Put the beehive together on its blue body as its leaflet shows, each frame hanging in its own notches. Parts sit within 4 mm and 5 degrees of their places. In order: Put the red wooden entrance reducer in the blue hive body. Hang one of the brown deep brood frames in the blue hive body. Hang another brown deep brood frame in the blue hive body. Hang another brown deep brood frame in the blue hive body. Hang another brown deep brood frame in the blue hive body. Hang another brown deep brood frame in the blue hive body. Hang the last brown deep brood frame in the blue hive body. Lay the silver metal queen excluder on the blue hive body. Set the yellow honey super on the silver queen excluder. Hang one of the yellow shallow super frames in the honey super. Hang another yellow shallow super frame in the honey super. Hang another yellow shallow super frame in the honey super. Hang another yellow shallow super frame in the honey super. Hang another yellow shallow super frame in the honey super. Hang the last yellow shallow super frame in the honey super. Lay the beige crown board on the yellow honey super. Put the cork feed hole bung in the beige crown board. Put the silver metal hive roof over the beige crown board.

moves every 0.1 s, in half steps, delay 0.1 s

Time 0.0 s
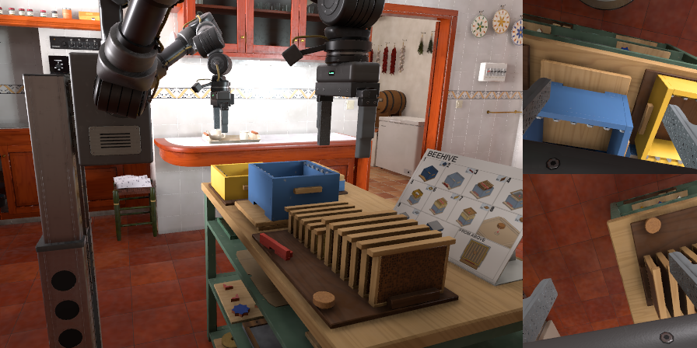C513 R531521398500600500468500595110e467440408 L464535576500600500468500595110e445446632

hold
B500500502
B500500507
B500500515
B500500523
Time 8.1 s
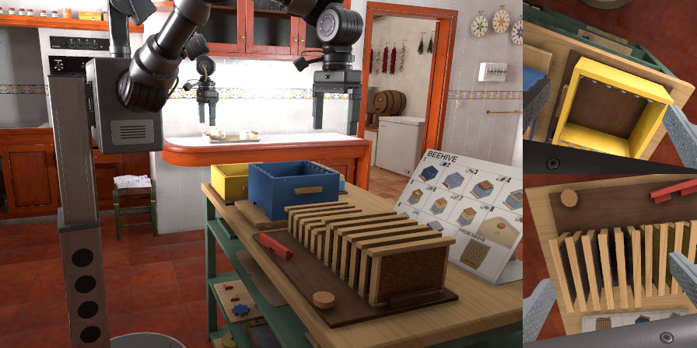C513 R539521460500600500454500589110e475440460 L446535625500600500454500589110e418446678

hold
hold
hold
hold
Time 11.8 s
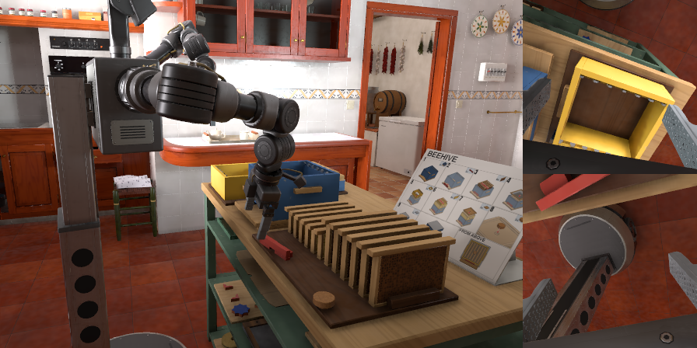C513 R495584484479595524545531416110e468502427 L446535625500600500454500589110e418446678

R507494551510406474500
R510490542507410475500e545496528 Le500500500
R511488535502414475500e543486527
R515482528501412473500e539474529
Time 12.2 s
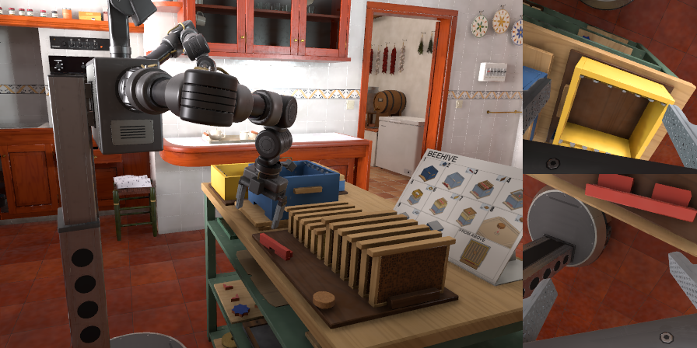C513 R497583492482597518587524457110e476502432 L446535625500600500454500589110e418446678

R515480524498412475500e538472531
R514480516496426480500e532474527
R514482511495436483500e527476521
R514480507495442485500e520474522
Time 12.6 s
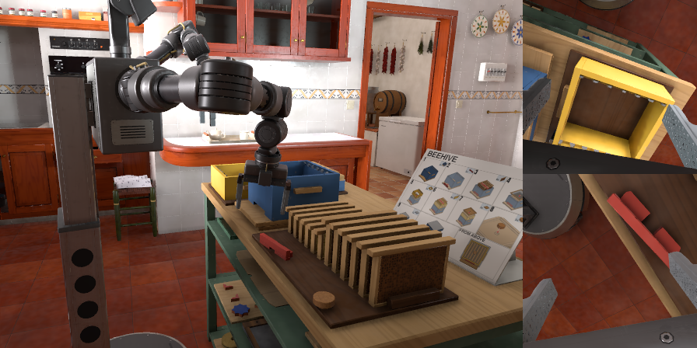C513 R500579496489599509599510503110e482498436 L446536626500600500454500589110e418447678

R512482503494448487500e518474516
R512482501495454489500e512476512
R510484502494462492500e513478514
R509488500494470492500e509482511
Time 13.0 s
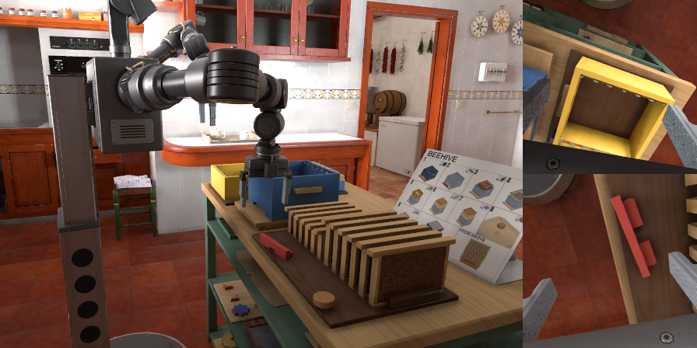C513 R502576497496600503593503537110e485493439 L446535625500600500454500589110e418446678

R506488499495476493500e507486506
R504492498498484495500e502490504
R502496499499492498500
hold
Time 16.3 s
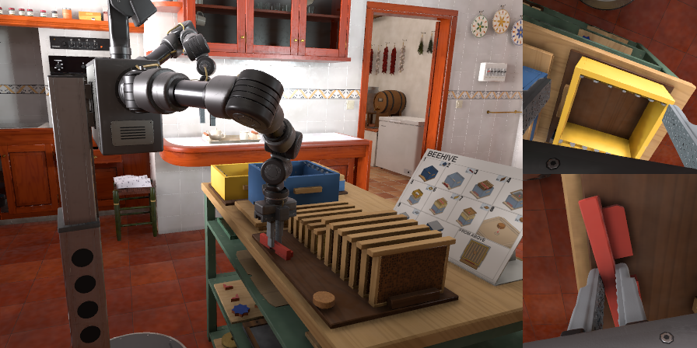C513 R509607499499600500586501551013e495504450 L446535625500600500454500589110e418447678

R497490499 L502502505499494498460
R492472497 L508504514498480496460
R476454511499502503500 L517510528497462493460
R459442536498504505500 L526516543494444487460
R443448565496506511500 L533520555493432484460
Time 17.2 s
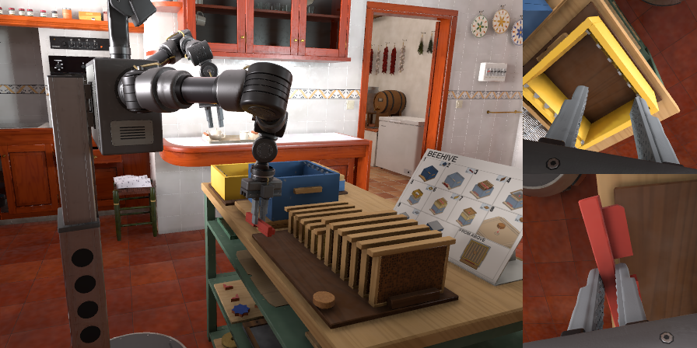C513 R495595517492600497588509546013e507499468 L455541640516599498410515540030e411455691

R457498611508508483500 L535520554486426484500
R465500614510508478500 L535518559486426482500
R473502617509508476500e535506662 L536520561484426483500
R480506618508508479500e523504669 L538520560483426481500
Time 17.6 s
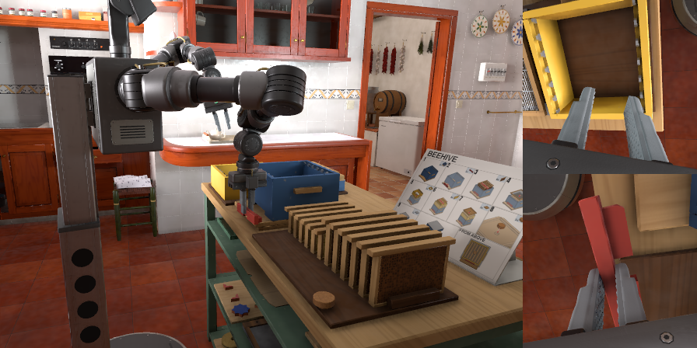C513 R488594535501600501591498542013e514500487 L462544650526597499403526496030e408461697

R487508619508508483500e506490666 L537520558481426482500e479528527
R492510611506508489500e493482643 L537518558480428480500
R496508596505506491500e487486619 L534516557478428479500
R496510576504506494500 L534518557478428479500
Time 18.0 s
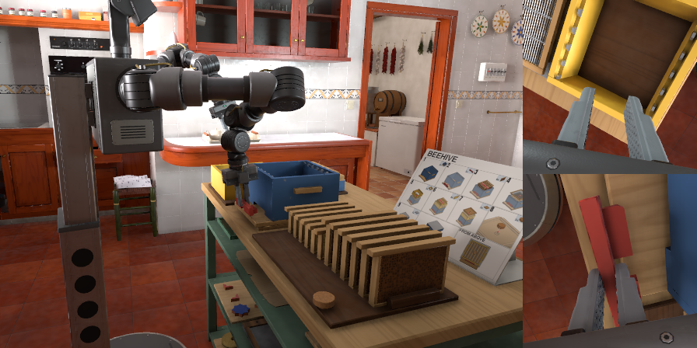C513 R485596558513599505592486536013e516499519 L469548661537593503421532447030e404466702

R498506555 L535518559476430480500
R501504532 L537516558475430478500
R501502513 L537518558472430477500
L536518556472432475500
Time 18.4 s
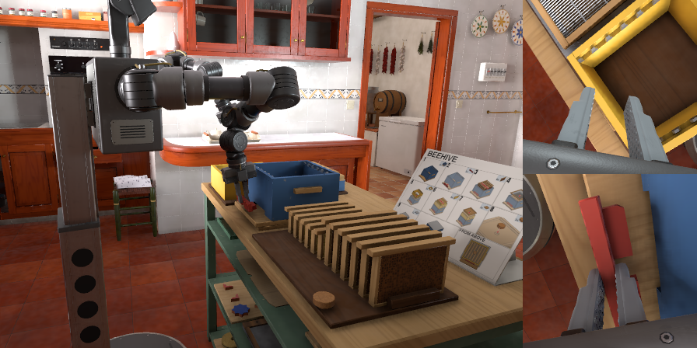C513 R485597570516599506593483534013e513499532 L476552673547588508461529413030e400474707

L535518559472432475500
R500498500 L531516556474436476500e491528510
L529514551475442478500
L524512540481454482500
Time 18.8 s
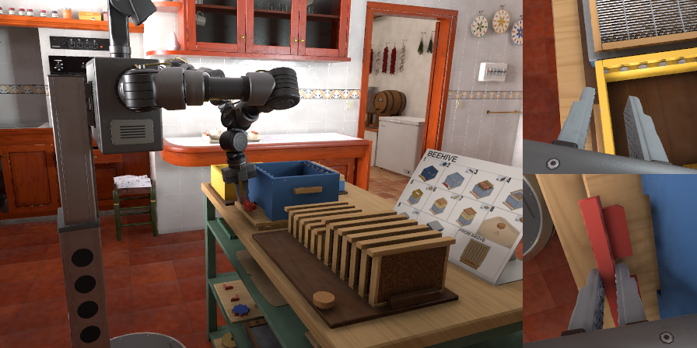C513 R485597571516599506593483534013e513499532 L484556686555582516513511401030e398483710

L517508528485468487500
L509504516492482492500
L503502507497492497500
hold
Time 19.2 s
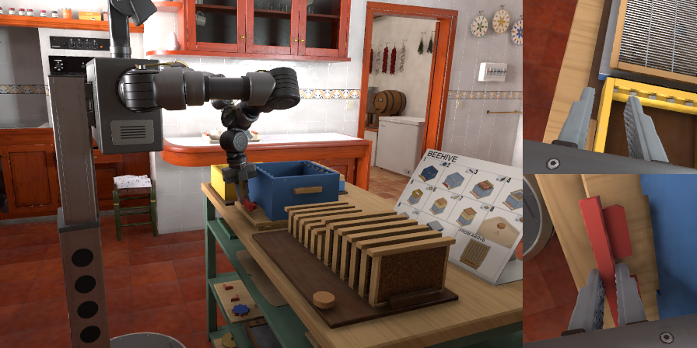C513 R485597571516599506593483534013e513499532 L487557691558579520533500406030e398485711

hold
hold
hold
L499498498
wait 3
R507510501
R512520501500502500500
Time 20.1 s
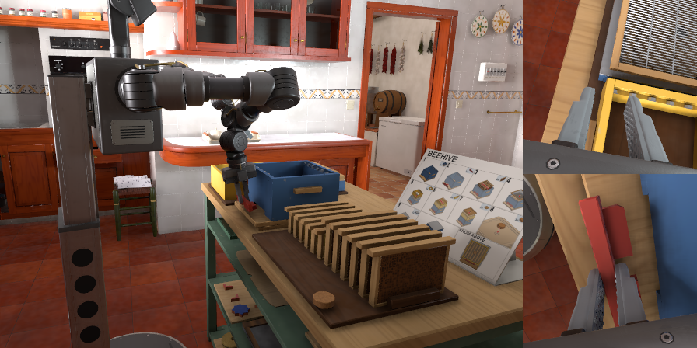C513 R485597571516599506593483534013e513499532 L487557691558579521534500406030e398485711

R512524501
R505520502499500498514
R501512502499500498511
hold
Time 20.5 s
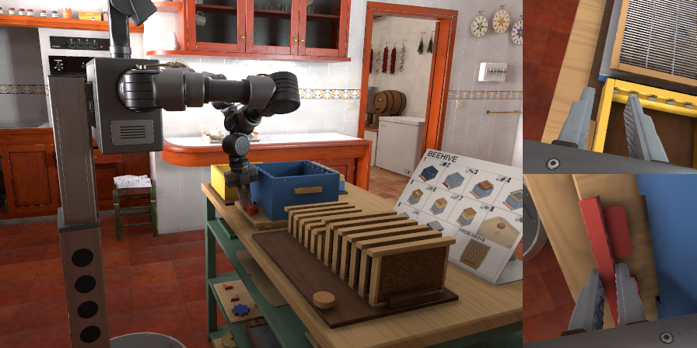C513 R487602571516598506593483533020e513503532 L487557691558579521534500406030e398485711

hold
hold
hold
hold
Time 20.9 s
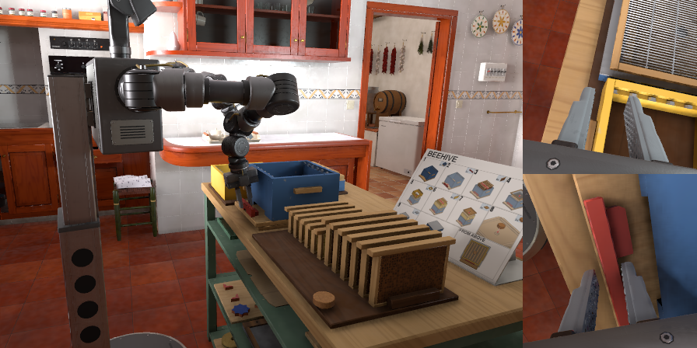C513 R487602571517598505593482533024e513503532 L487557691558579521534500406030e398485711

R500482500
R499466498502500499500
R492464497506500489500
R484476494507500477483e480470568
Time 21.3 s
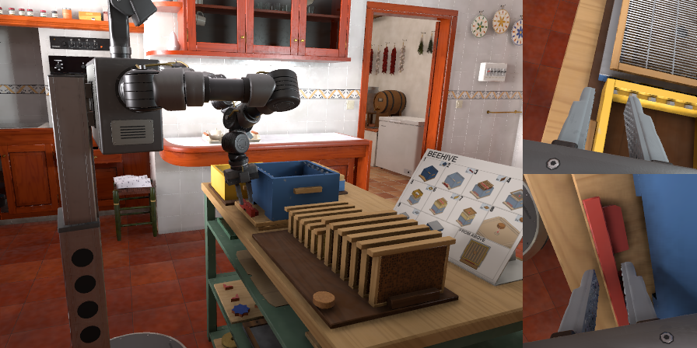C513 R487597571519598507592480532024e513499532 L487557691558579521534500406030e398485711

R480490494510498467500e459472619
R480500494512498464500e435480654
R482512493511500467500e412502666
R487520495510500474500e400518660
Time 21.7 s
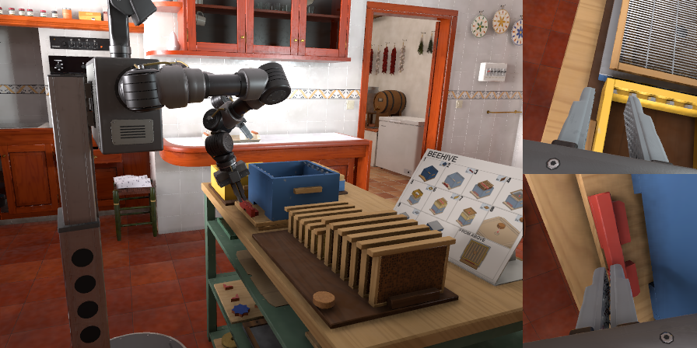C513 R483596570538592514586460531004e507496550 L487557691558579521534500406030e398485711

R497528499507500482500
R508532503503500492500
R517526503
R526514504
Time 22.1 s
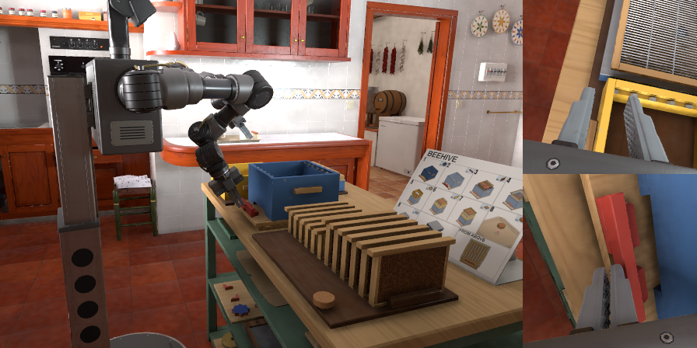C513 R483602570547587517581450530004e494500571 L486557691558579521534500406030e398485711

R527502508
R526500510
R524498509
R525500511
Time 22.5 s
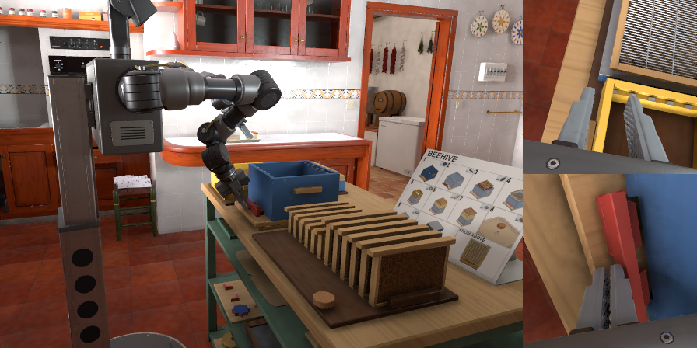C513 R488603572547587517581450530004e501500561 L487557691558579521534500406030e398485711

R526500508
R525500507e523502459
R515498504
hold
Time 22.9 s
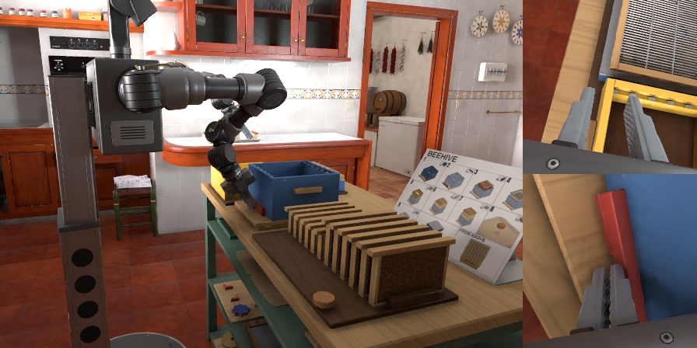C513 R492603573546587517582451530003e505500554 L487557691558579521534500406030e398485711

hold
hold
hold
R487492495
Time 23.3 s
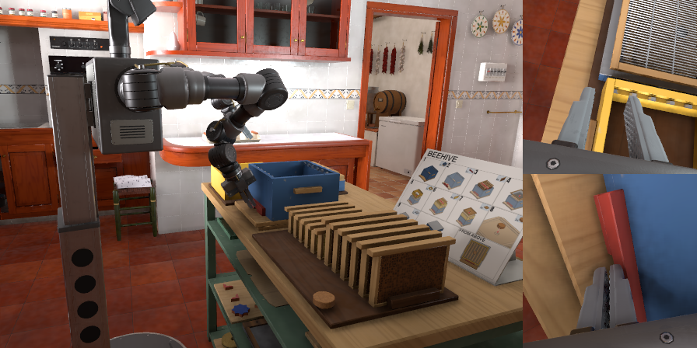C513 R492603573546587517582451530003e505500554 L487557691558579521534500406030e398485711

R471482484501502502528
R469470464500510509500
R481464443497520519500
R498466431495526524500
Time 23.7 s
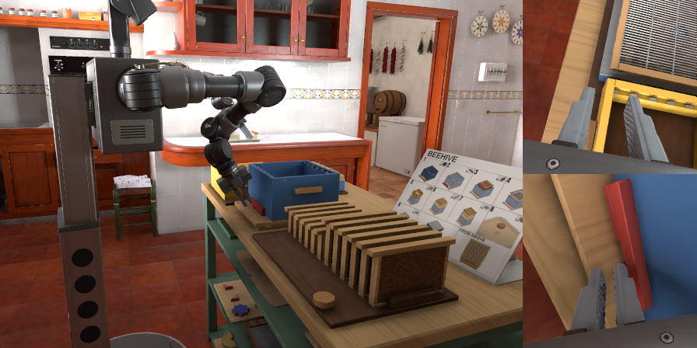C513 R488598569544589515585454526018e503498557 L487557691558579521534500406030e398485711

R511472425495528528500
R516474427496530530500
R518472431496530530500e538470334
R515470436498528529500e522482337
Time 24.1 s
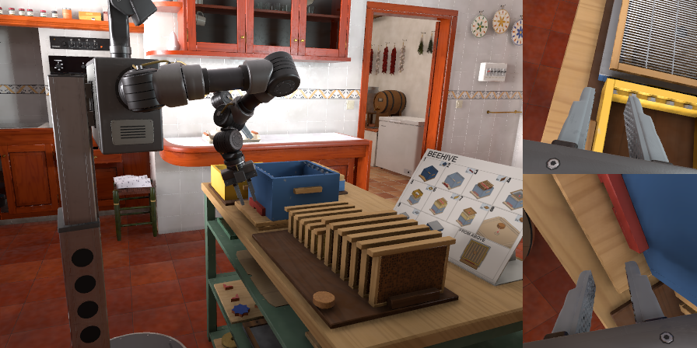C513 R490592553526596504596473508031e514487526 L487557691558579521534500406030e398485711

R515470434496528530500e509484343
R517470434498530529500
R520472432497530528500
R530470430500532524500e476498362
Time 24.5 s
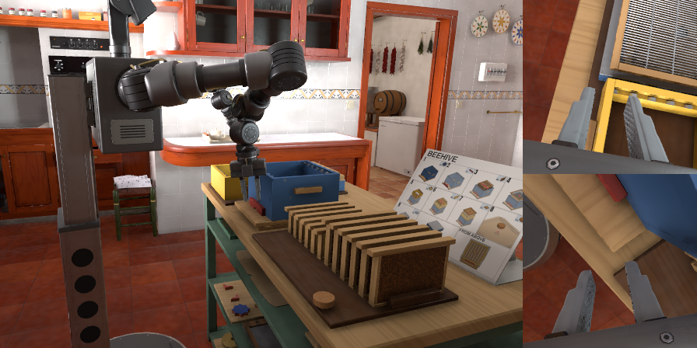C513 R494586540507600499599493488031e514484497 L487557691558579521534500406030e398485711

R540470428502534519500e468506363
R553470426504538514500
R566472427507538506500
R577476431508538499500
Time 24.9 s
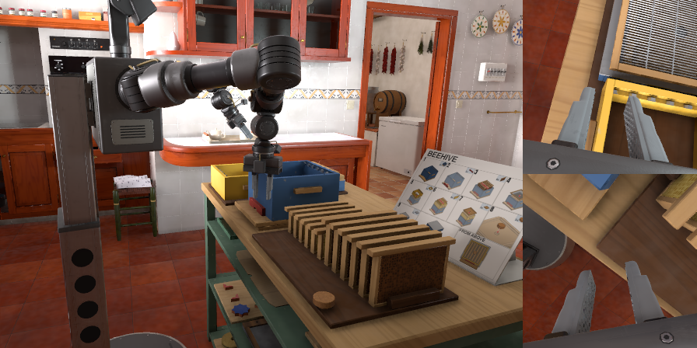C513 R504580526497600502594503465031e506485471 L487557691558579521534500406030e398485711

R585476434510538493500
R587478440512538488500
R589480443511536484500
R590482442510536483500
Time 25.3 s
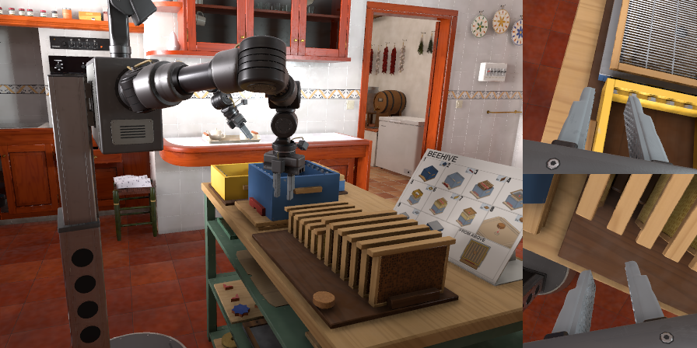C513 R518577515503600509583502445031e499486457 L487557691558579521534500406030e398485711

R590480442510534483500
R590480442512536482500e466510458
R590480442512536482500e473510468
R590480442512536482500e474508470
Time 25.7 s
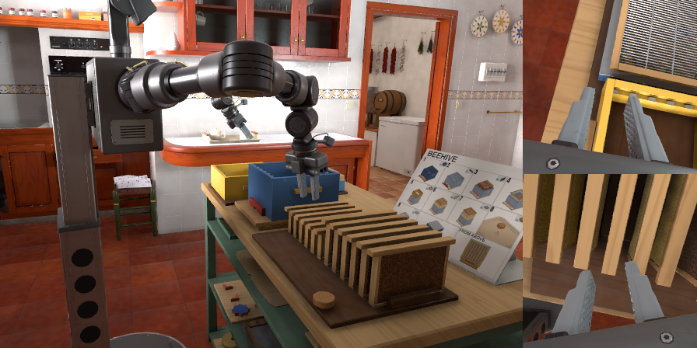C513 R536573504517598514568499426031e492489447 L487557691558579521534500406030e398485711

R592480442512536482500 L500500500
R590480442512534484500
R589482443511534484500
R578496450509530485500
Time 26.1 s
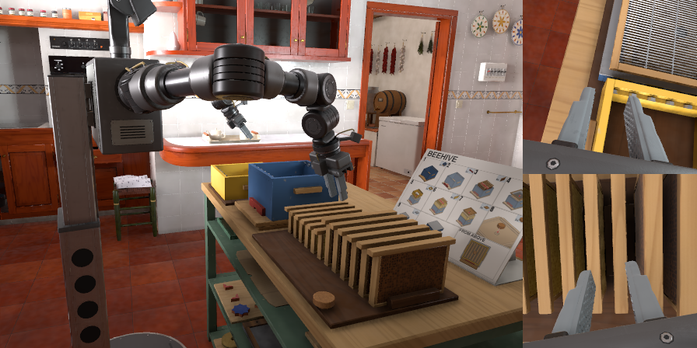C513 R556569491532593516546499411031e487492442 L487557691558579521534500406030e398485711

R564514461507526486500
R538528477505516491500
R516530491
R504520498
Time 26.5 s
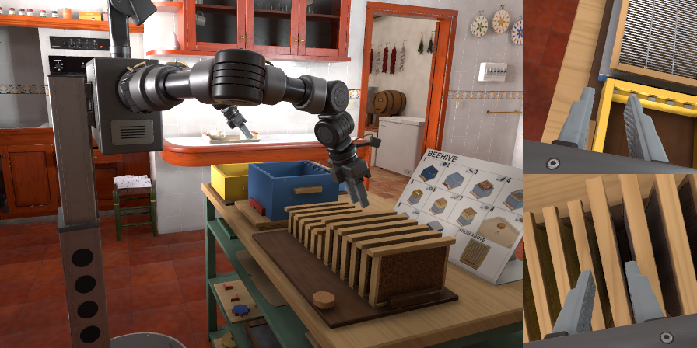C513 R565573485539591515534500406031e488494442 L487557691558579521534500406030e398485711

R501508502
hold
hold
hold
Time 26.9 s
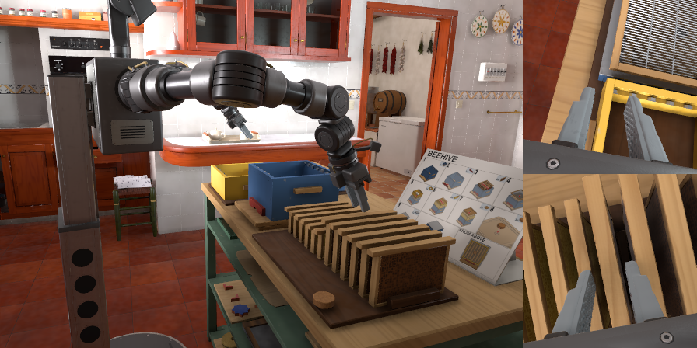C513 R565574485540591515534500406031e488494442 L487557691558579521534500406030e398485711

R498514501
R498528501
R498536501
R500530500
R500518500
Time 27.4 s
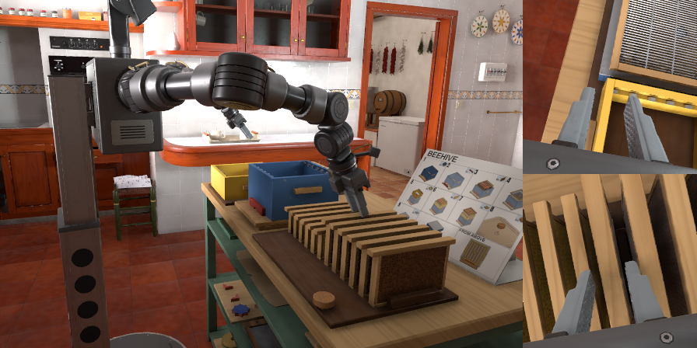C513 R565578485540591515534500406031e489496442 L487557691558579521534500406030e398485711

hold
hold
R498498501500502500469
hold
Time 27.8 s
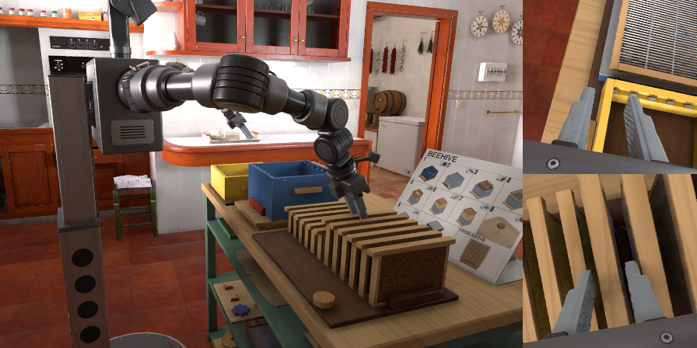C513 R565580485540591515534500406031e489496443 L487557691558579521534500406030e398485711

R500498500500500500500
hold
R500496500
R501480502
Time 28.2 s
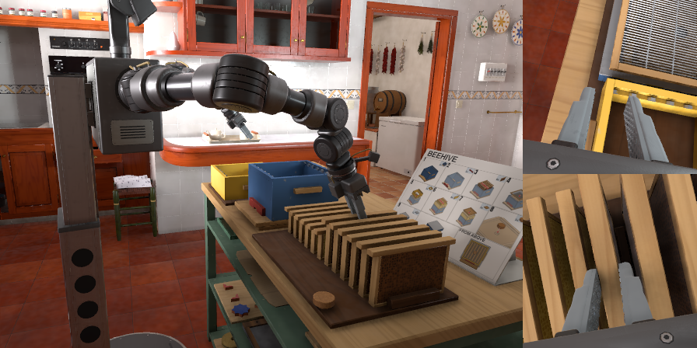C513 R565580485540591514534500406019e489496443 L487557691558579521534500406030e398485711

R501456502
R501422502
R496398502
R494384511
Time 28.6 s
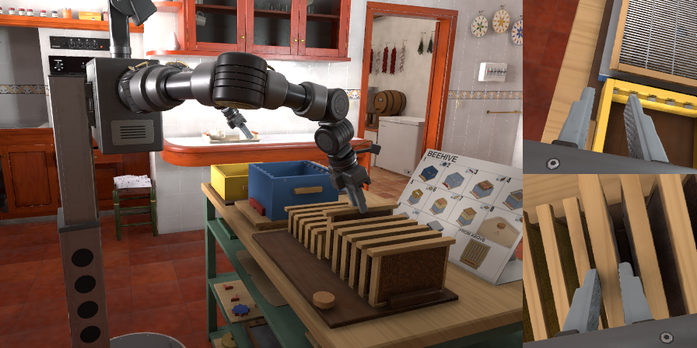C513 R565570485540591515534500406019e487493441 L487557691558579521534500406030e398485711

R488388527
R480412559
R473436586
R466456605
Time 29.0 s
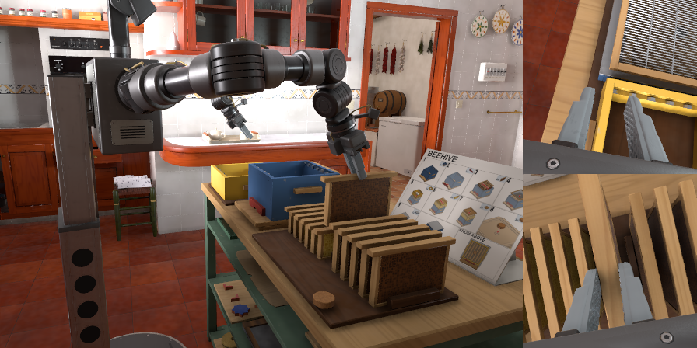C513 R563552490540590515534500406019e488488443 L487557691558579521534500406030e398485711

R464460610e533456549
R463462608e533452555
R463462608e533444564
R461464609e532442571
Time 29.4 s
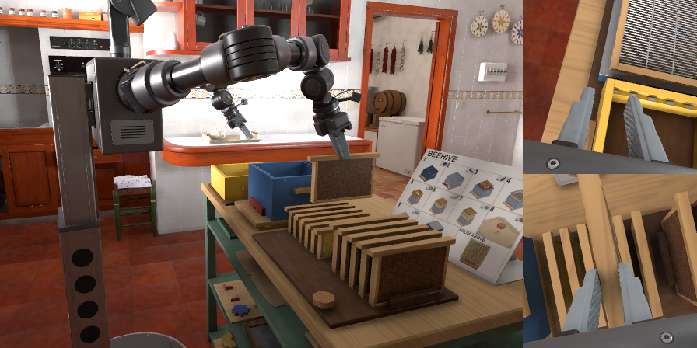C513 R555543514540591514534500406019e496478455 L487557691558579521534500406030e398485711

R462464611e527432580
R462466611e522432584
R461470609e521442587
R457478611500500500500e522452595
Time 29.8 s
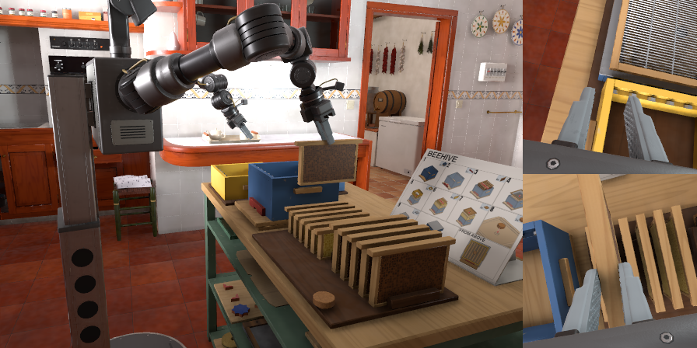C513 R549537533540591514534500406019e500468467 L487557691558579521534500406030e398485711

R459486610e521462598
R455496612e518468606
R455500612e509464610
R455502612e500460614
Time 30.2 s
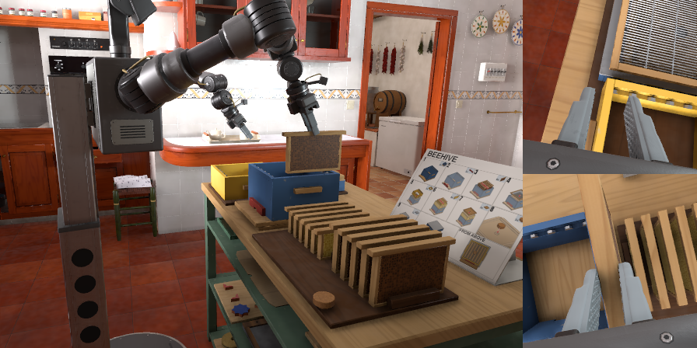C513 R541534554540591514534500406019e504460486 L487557691558579521534500406030e398485711

R455500612e496466615
R454502612e495478616
R455502612e492488615
R455502612e486494616
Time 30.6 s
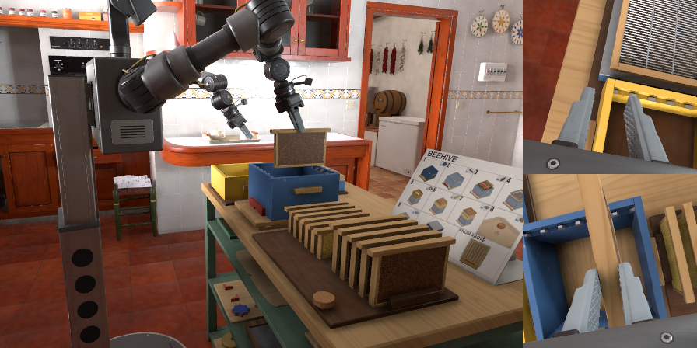C513 R531535579540591514534500406019e503453515 L487557691558579521534500406030e398485711

R457502606e481498609
R459504599e478500599
R466500585
R475500562
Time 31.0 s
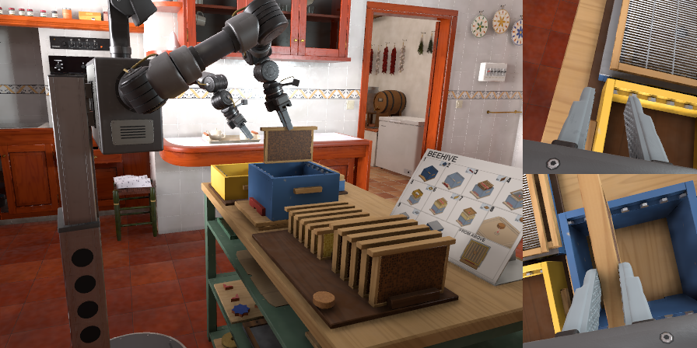C513 R523536600540591514534500406019e499453535 L487557691558579521534500406030e398485711

R483500540
R491500519
hold
hold
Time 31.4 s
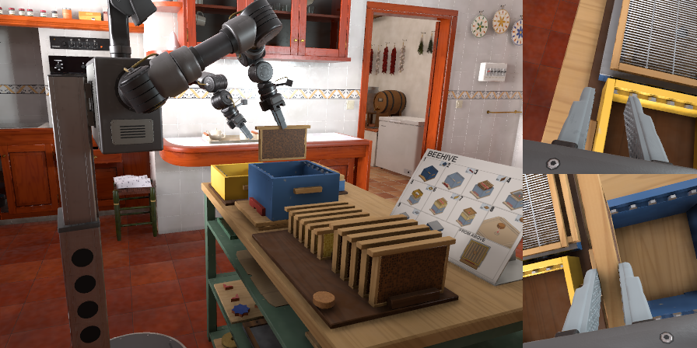C513 R520536607540591514534500406019e497453540 L487557691558579521534500406030e398485711

hold
hold
R500516500
R500536500
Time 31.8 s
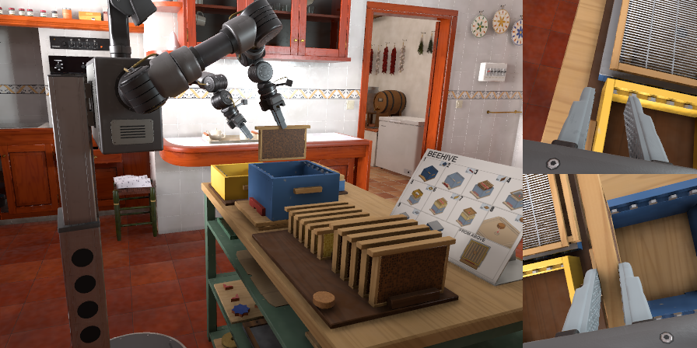C513 R520536607540591514534500406019e497453540 L487557691558579521534500406030e398485711

R499564498
R499582498
R500594500
R500596500e518558521
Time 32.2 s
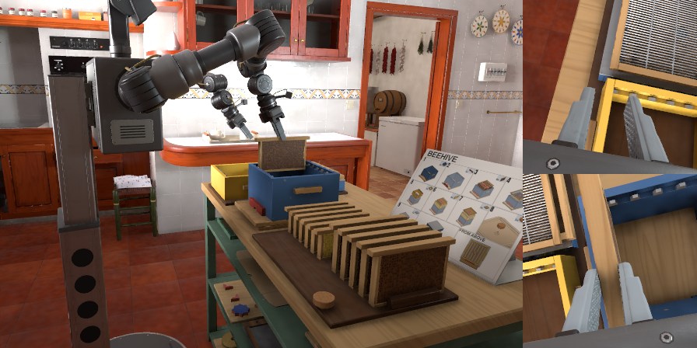C513 R520549607540591514534500406019e500460542 L487557691558579521534500406030e398485711

R500584500e513550518
R499574498
R499556498
R499544498
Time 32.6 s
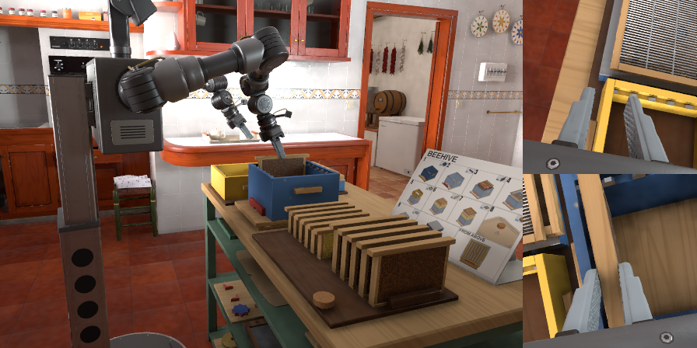C513 R520566607540591514534500406019e503471546 L487557691558579521534500406030e398485711

R500532500
R500528500500500500514
R499516498500500500504
hold
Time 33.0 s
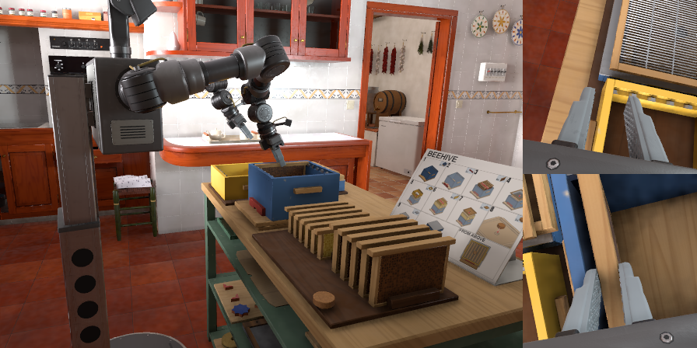C513 R520573607540591514534500406023e505477547 L487557691558579521534500406030e398485711

hold
hold
hold
hold
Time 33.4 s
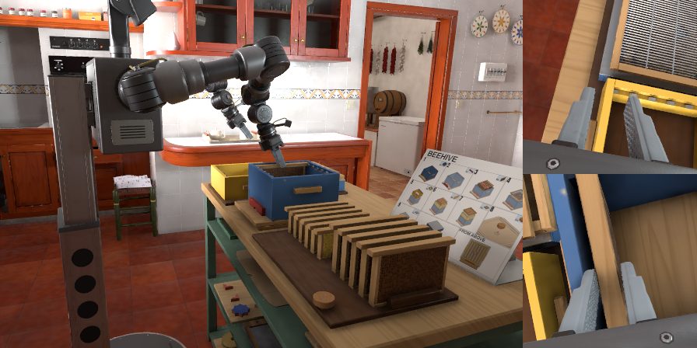C513 R520572607540591514534500406023e505477547 L487557691558579521534500406030e398485711

hold
hold
hold
hold
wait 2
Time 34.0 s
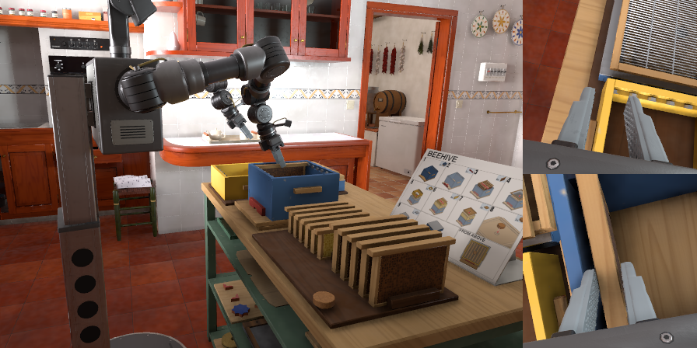C513 R520572607540591514534500406024e505477547 L487557691558579521534500406030e398485711

R501500497
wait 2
R501478497
R502458490500500500507
R513448461
R527458427
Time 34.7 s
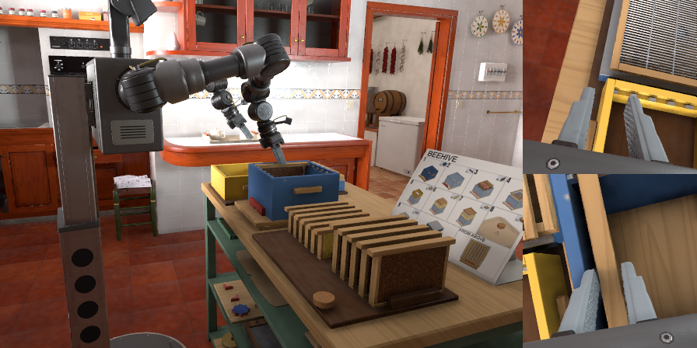C513 R520567606540591514534500406027e505473543 L487557691558579521534500406030e398485711

R541472399e523472400
R545490388
R547500383
R545502384
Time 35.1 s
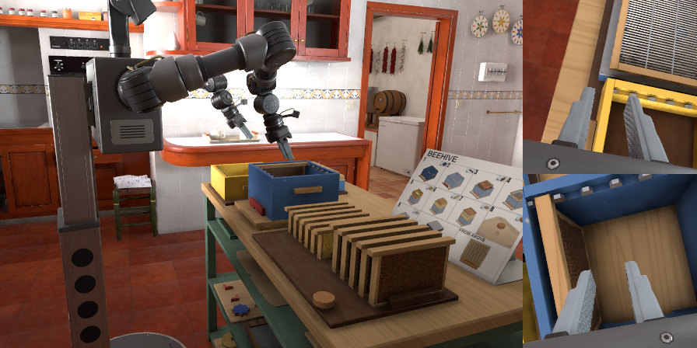C513 R528563587540591515534500406031e510469522 L487557691558579521534500406030e398485711

R546500386
R546498386e499504380
R546500386e492510379
R545500384e489530371
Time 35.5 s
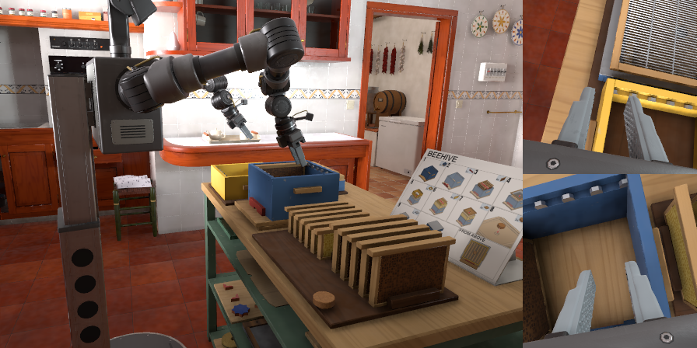C513 R536563567540591515534500406031e511470503 L487557691558579521534500406030e398485711

R543502385e483540374
R545502384e475532380
R544502382
R542502383
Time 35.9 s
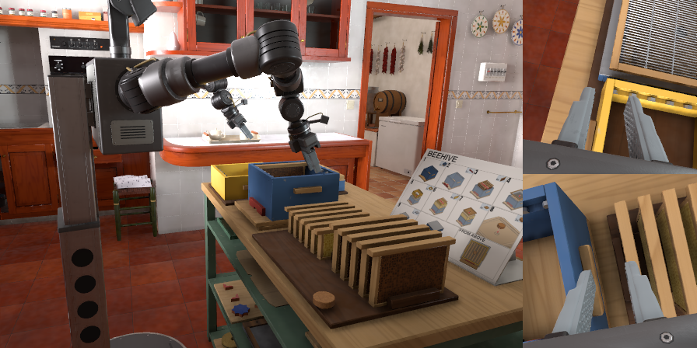C513 R546563541540591515534500406031e506477473 L487557691558579521534500406030e398485711

R540504384e460548400
R540506384e455542408
R540506382e452536416
R540506384
